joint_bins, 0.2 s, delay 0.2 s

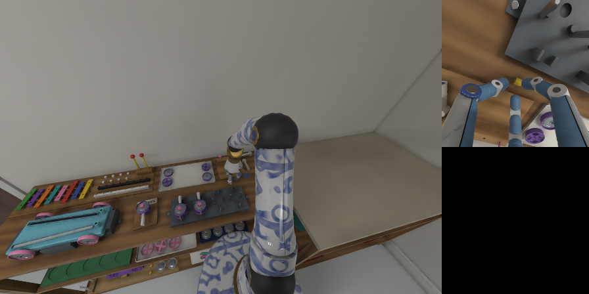R joints 13 29 10 111 -6 41 -85, 489 -39 821, 0 1 -100, 8 100 1, 25, tips 0 -21 147, 17 10 146, -18 10 147. Torso joints 454. Base. Camera 22 132 1486, 73 -17 -66, -22 -98 0

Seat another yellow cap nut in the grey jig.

130 133 130 129 124 123 118 45 128 128 128 128 128 128 128 128 128 128 128 128 128
